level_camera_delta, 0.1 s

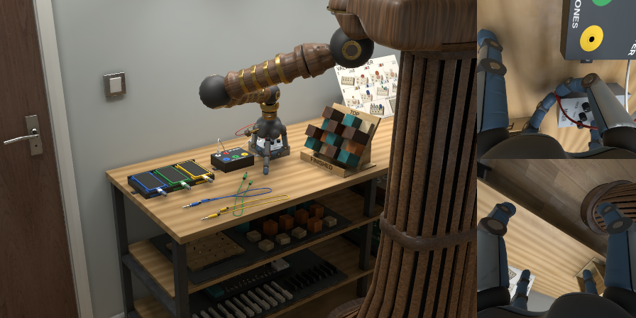R 885 655 2240, 0 100 0, -93 0 -38, 195, tips 0 -110 179, 109 0 179, 0 109 179, -109 0 179. L 120 912 2164, 2 99 15, -99 0 16, 5, tips 0 11 163, 135 0 167, -1 -13 163, -136 0 165. Base. Camera 938, 0 39 92, 100 1 0

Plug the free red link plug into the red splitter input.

R500500500t500500500i500500500m500500500r500500500 L499500501500500500495t500498498i505500495m499503498r500500500 B500500500
